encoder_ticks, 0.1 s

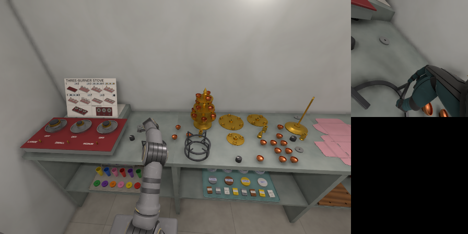R joints 9 48 30 71 -50 35 43, 662 82 922, -1 0 -100, 100 -8 -1, 29, tips 12 10 104, 13 67 105, 5 36 63. Torso joints 534. Base. Camera -95 -146 1678, 78 9 -61, 8 -100 -4
2155,2598,2384,2859,1474,2450,2543,29,12,10,104,13,67,105,5,36,63,534,0,0,2048

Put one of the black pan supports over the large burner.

2154,2599,2384,2859,1473,2450,2544,11,14,25,102,14,52,103,5,36,60,534,0,0,2048
